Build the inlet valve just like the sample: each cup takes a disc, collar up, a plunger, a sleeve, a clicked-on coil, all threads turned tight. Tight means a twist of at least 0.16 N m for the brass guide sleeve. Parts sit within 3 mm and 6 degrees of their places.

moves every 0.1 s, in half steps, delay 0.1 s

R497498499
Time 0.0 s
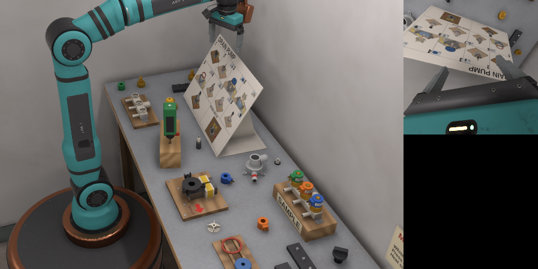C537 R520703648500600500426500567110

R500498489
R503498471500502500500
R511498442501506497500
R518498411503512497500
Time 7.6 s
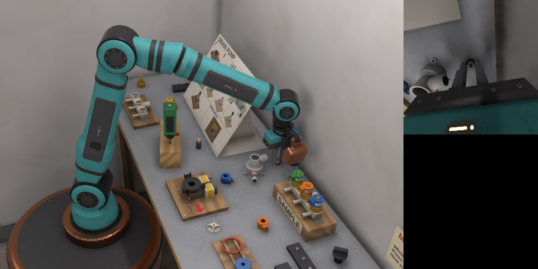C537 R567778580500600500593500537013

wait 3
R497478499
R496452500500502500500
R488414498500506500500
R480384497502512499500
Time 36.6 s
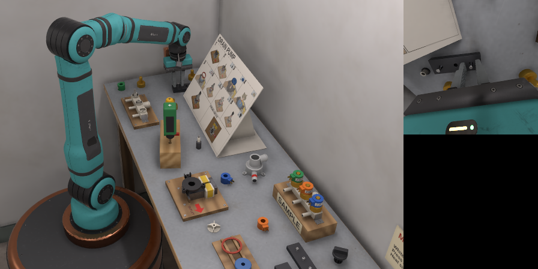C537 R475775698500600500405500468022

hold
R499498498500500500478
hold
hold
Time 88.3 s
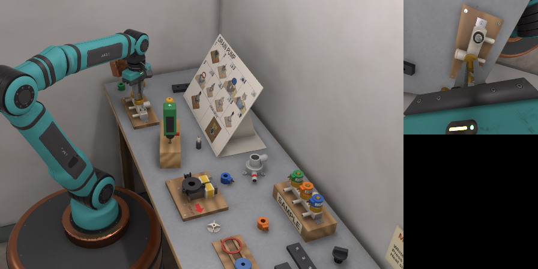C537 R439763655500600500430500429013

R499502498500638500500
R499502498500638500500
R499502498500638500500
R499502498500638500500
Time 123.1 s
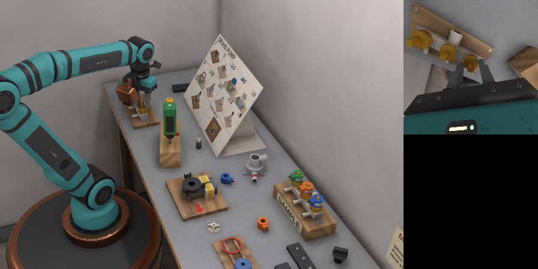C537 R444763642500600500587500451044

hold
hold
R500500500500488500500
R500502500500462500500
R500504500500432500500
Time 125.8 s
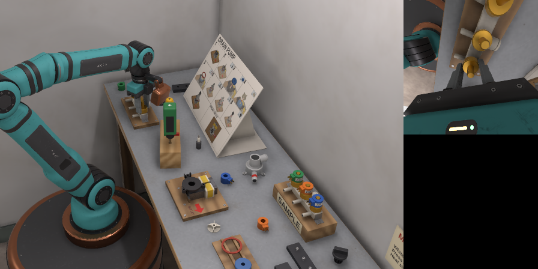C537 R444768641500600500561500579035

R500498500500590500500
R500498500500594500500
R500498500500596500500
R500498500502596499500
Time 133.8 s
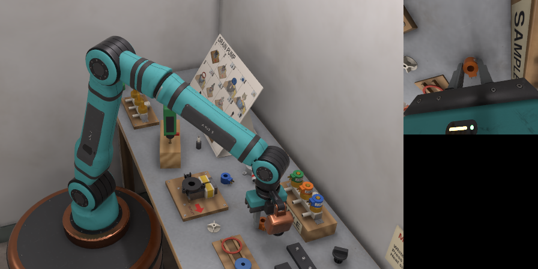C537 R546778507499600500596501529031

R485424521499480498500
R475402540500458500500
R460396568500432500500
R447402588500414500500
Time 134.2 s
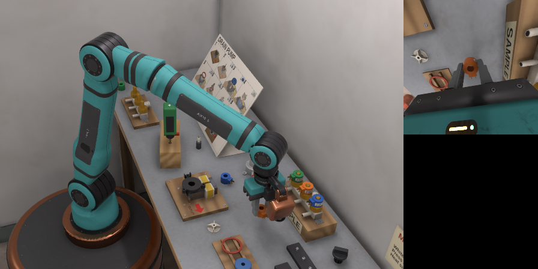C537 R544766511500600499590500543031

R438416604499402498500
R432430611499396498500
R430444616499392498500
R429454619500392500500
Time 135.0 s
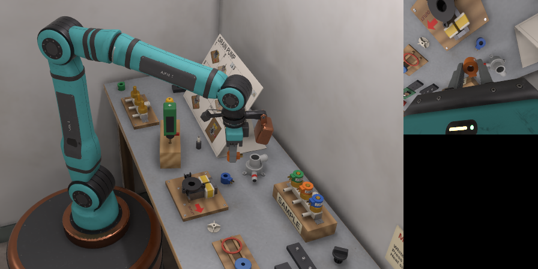C537 R522746549502600499490501600031

R434482632502392499500
R437486633503392501500
R440488634503392501500
R440490634503392501500
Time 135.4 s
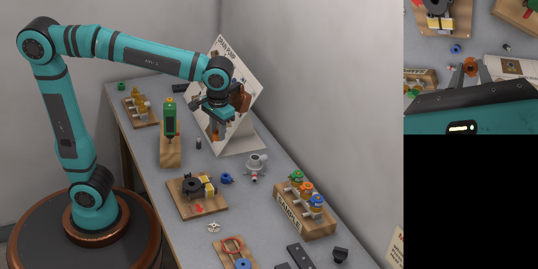C537 R511743572502600501432501574031

R440492634501392502500
R439496632501390502500
R437498629501390502500
R434502626501390502500
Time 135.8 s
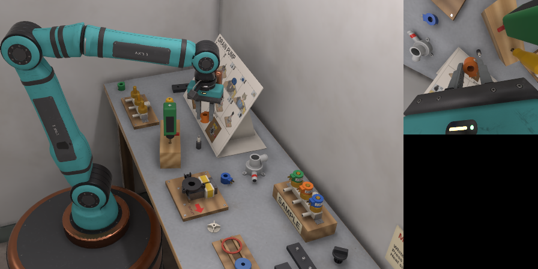C537 R501742594501600501402501518031

R430504621501390502500
R424510617500388500500
R416512609500388500500
R410514603501388502500
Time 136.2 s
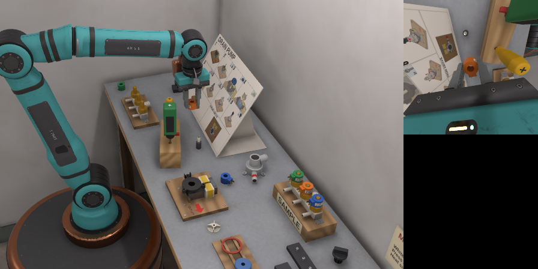C537 R489743615500600500411500454031

R403518597501390502500
R400520594501390502500
R393522588503390501500
R387520584503392501500
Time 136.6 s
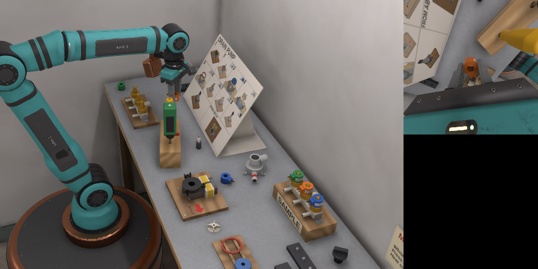C537 R473746632500600499458499409031

R385522578503402501500
R386522576501412502500
R390522570501428502500
R397520565501444502500
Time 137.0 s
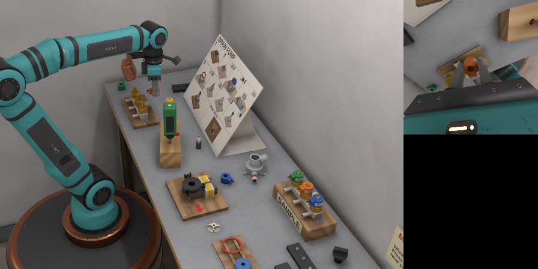C537 R454750645500600499514499401031

R414518554503464501500
R435514541503480501500
R459508527
hold
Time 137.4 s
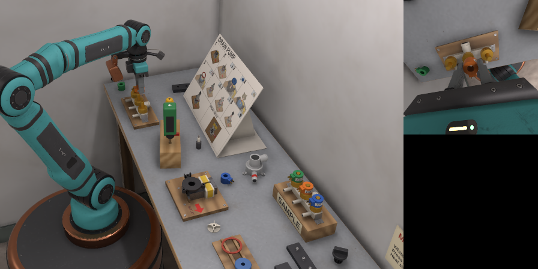C537 R440753654501600500535500406031

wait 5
R500500500
hold
hold
hold
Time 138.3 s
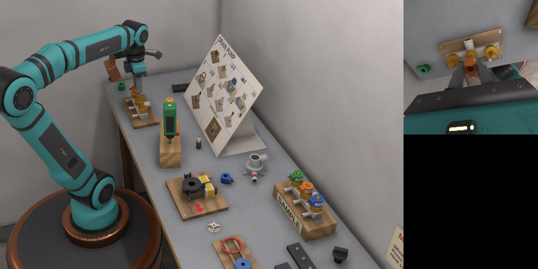C537 R439754655500600500535500406031

R499504498500498500500
R499510498
R499514498
R499516498
R499522498
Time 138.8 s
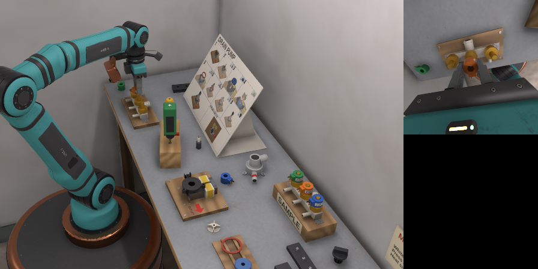C537 R439755655500600500536500407031

R499526498
R499528498
R500528500
R500520500
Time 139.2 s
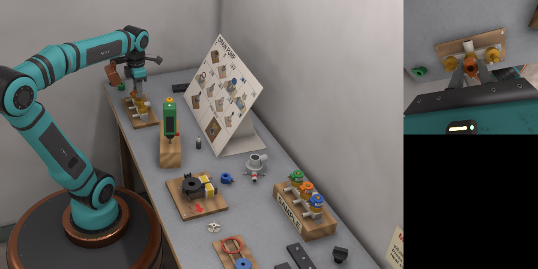C537 R439760655500600500536500407031

hold
hold
hold
hold
R500508500
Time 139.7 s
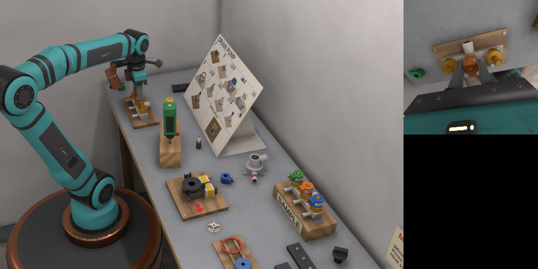C537 R439762655500600500536500407031

R500516500
R500524500
R500530500
R500532500
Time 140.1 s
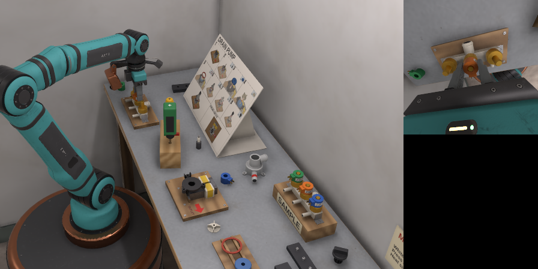C537 R439763655500600501536500407031

hold
hold
hold
R500510500
R500496500
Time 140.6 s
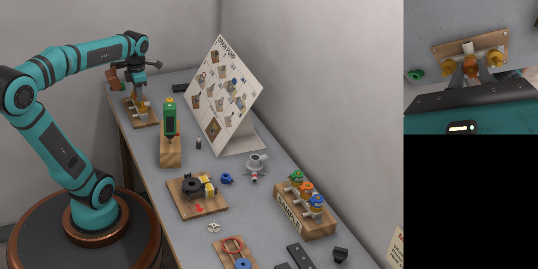C537 R439764655500600500536500407031

R500494500
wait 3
R500494500498500501511
hold
hold
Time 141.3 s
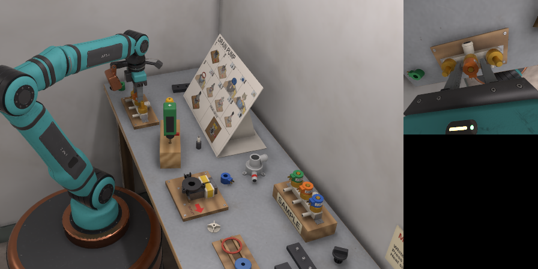C537 R439763655500600500536500407042

hold
R499488498
R499468498
R499450498500502500500
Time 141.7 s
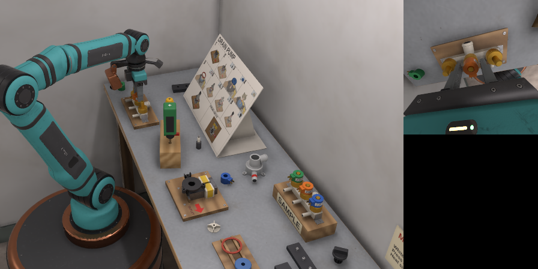C537 R439762655500600500536500407042

R501436497500508500500
R522440485500514500500
R554452463500522500500
R584466441501526502500
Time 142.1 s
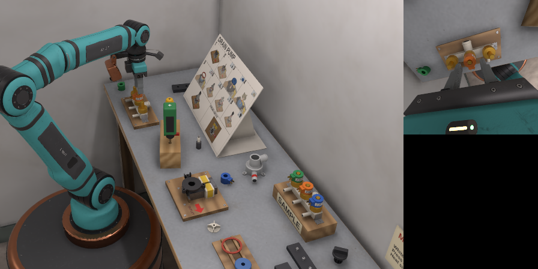C537 R441752653500600500531500405042

R599472430501530502504
R606472425500534500500
R610472424498538501500
R613474420498542501500
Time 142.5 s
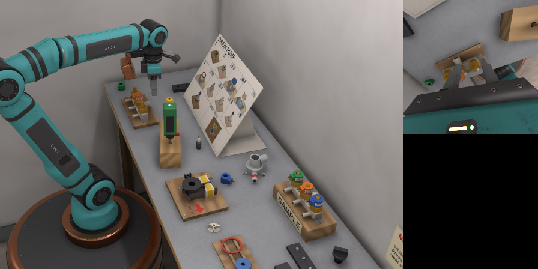C537 R457747642498600501514501401046

R615476415498544501500
R620476407498548501500
R624476401498550501500
R624480394498552501500
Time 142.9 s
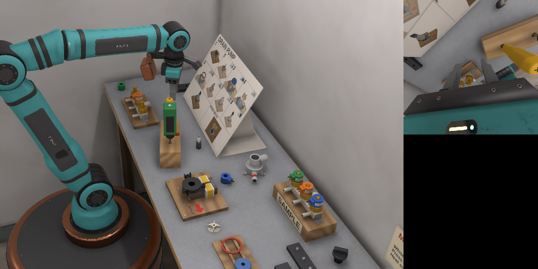C537 R477743628497600501487501401046

R621484389498552501500
R617490382497550499500
R612498376497548499500
R600510367497544497500
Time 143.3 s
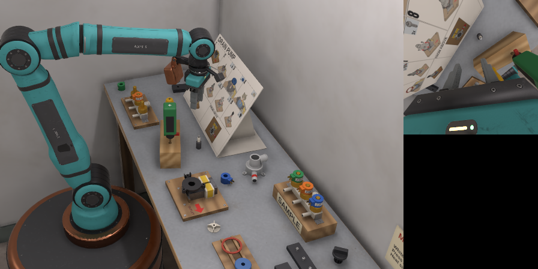C537 R498741609496600502459500409046

R591522360497540497500
R576536357497534497500
R562550354497528497500
R547566358496522495500
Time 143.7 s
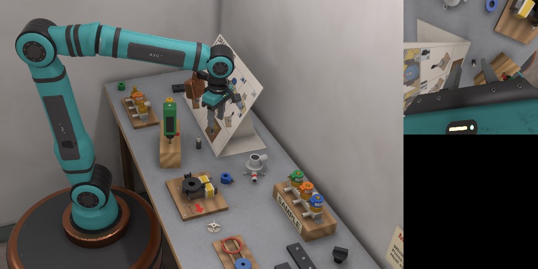C537 R513745586497600502439500421046

R534580364496516495500
R522590383
R513590404497506497500
R509576430
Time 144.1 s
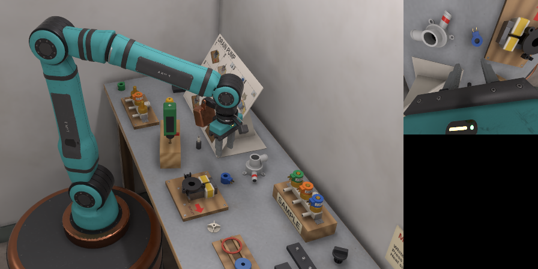C537 R519758564499600502432501426046

R503558449
R501536471
hold
R497504497
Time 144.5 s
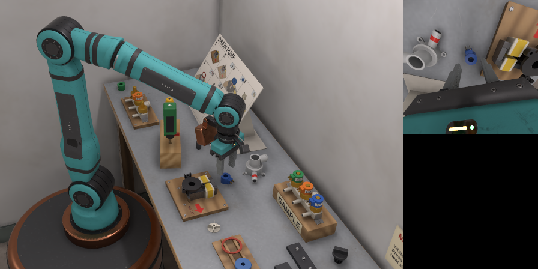C537 R520768556500600501432501427046

hold
R497498499
hold
R498506501500504500500
R499522503500512500500
R499538503500518500500
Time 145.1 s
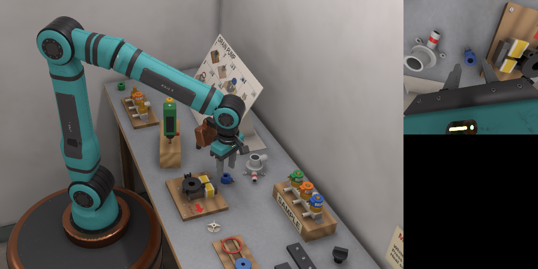C537 R520769556500600500431500427046

R500544500
R498540501
R498528501
R498516501
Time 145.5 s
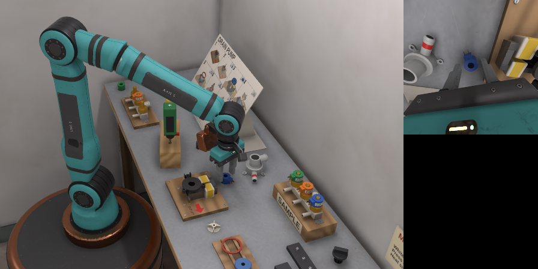C537 R520776556500600500426500433046

hold
hold
hold
R496498500500500500460
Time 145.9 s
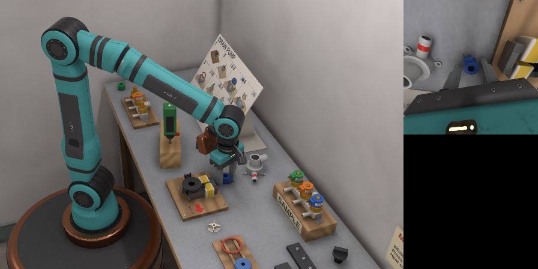C537 R520778556500600500426500433046

R497498499500500500460
R497498499500500500460
hold
hold
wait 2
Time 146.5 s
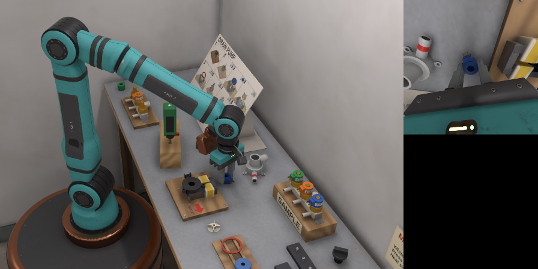C537 R520778556500600500426500433030

hold
R496496501
hold
R496496500
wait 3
R496478501
R496456506500502500500
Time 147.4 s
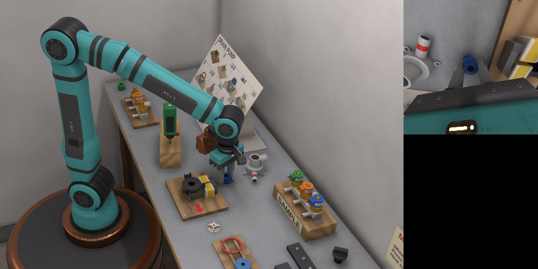C537 R520778556500600500426500433030

R489424522500512500500
R480402542500524500500
R466394572500542500500
R454396596499556498500
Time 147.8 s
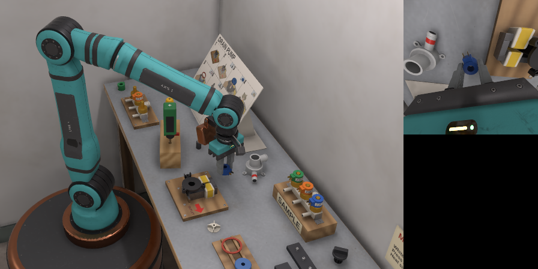C537 R519768559500600500422500438030

R443414616500568500500
R437430627500574500500
R434448632502578499500
R433460634502580499500
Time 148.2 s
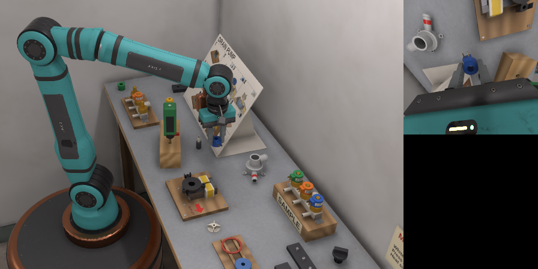C537 R511752577500600499405500470030

R429472636502582499500
R427480635502584499500
R421488631502584499500
R414494625504584499500
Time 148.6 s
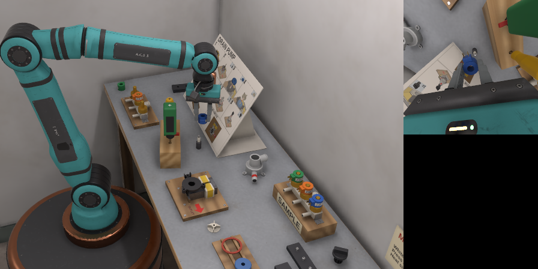C537 R499747601500600499402500518030

R406502615504584500500
R396508606504584500500
R385512594503584501500
R376516584502582499500
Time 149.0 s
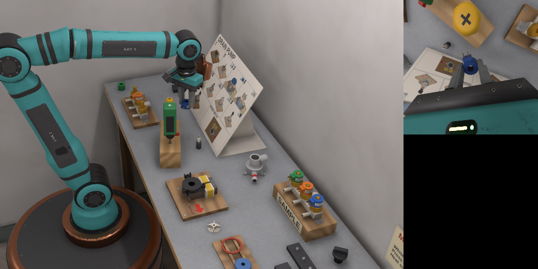C537 R484747621500600499422501563030

R369518572502576499500
R368522564503568501500
R374522552503554501500
R386520543503540501500
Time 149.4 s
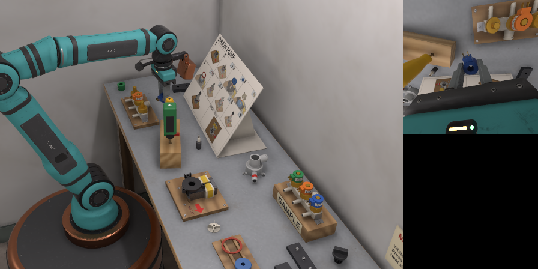C537 R463750634501600499458501591030

R408516533501526502500
R432512525
R460508514
R481504507
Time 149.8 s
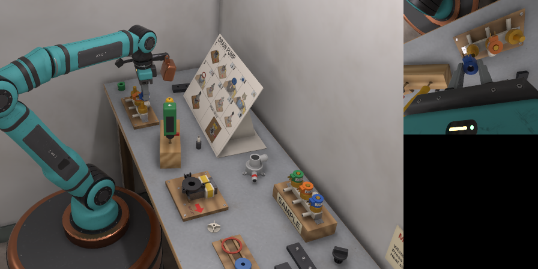C537 R446753641501600499476501597030

hold
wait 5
R500500500
hold
hold
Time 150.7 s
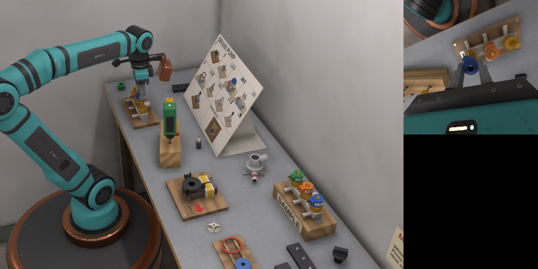C537 R444753642500600500476500597030

hold
R501504497
R501510497
R501516497
R499518498
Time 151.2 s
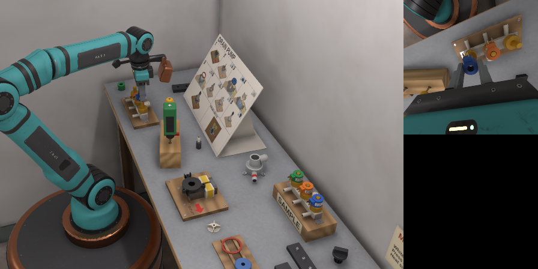C537 R444755641500600500476500597030

R500522500
R500526500
R500528500
R499528498
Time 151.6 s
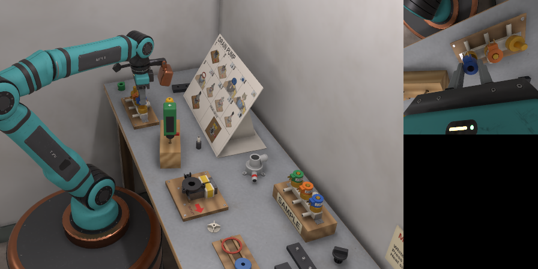C537 R444759641500600500476500597030

R499520498
hold
hold
hold
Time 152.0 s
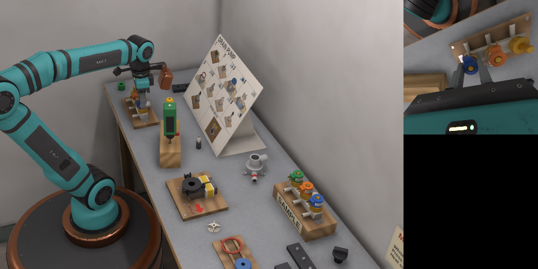C537 R444762641500600500476500597030

R500506500
R500514500
R500520500
R500526500
R500528500
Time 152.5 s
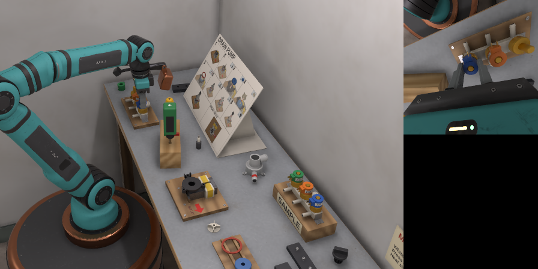C537 R444762641500600500476500597031

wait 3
R499508498
R499496498
R499494498
hold
hold
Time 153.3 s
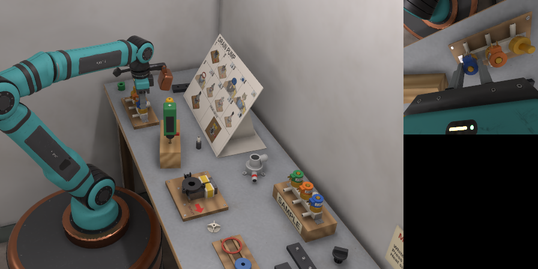C537 R444763641500600500476500597030

hold
R500494500500498500511
hold
R499494498
hold
R499488498
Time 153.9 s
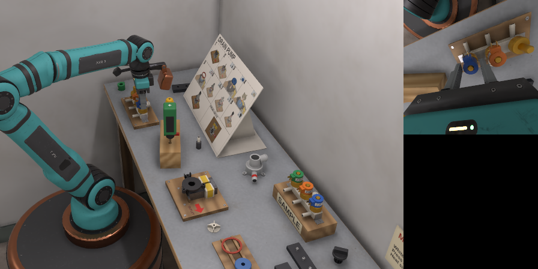C537 R444762641500600500476500597041

R500468500
R501454502501494497500
R500448504501484493500
R491460521506470487500
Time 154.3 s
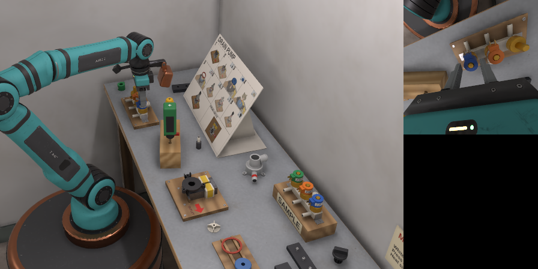C537 R444758641500600500475500597041

R477474550508456482500
R465490574511446478500
R455498598516434474504
R447500614525418471500
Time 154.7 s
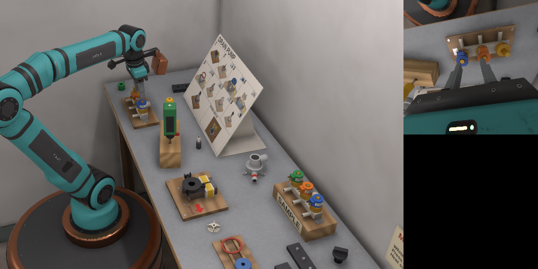C537 R441753648509599505454500589041

R439500628533406470500
R431500635539400474500
R429506636543400478500
R426514633543404485500
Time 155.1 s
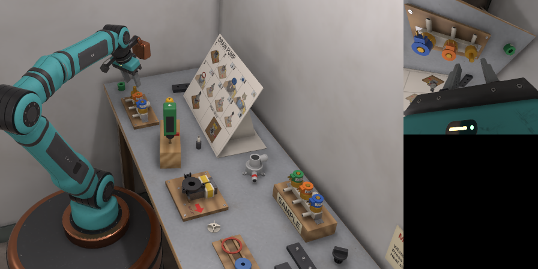C537 R432753669518594528416500554045

R431528623544412491500
R438548609537426496500
R451560587530444499500
R466560561518466501500
